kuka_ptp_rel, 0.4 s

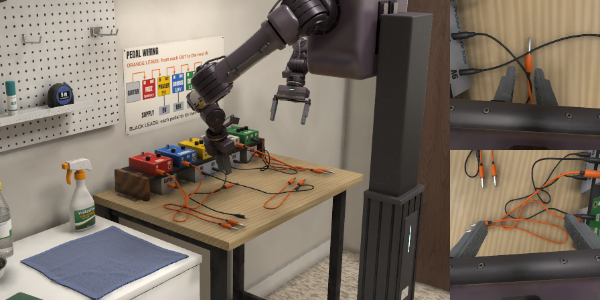R joints 37 56 -46 83 -82 2 2, 441 -272 185, -10 46 -88, 98 21 0, 110. L joints 45 29 -74 74 -57 -18 17, 465 60 71, 2 -32 -95, -98 18 -8, 26. Torso joints 914. Base. Camera -833 1640 741, 61 -74 -28, -77 -64 1

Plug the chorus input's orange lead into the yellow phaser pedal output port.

L: PTP_REL {A1 -0.94, A2 -4.81, A3 -0.70, A4 -9.32, A5 0.61, A6 1.83, A7 -0.45}
L: GRIP(16.7)
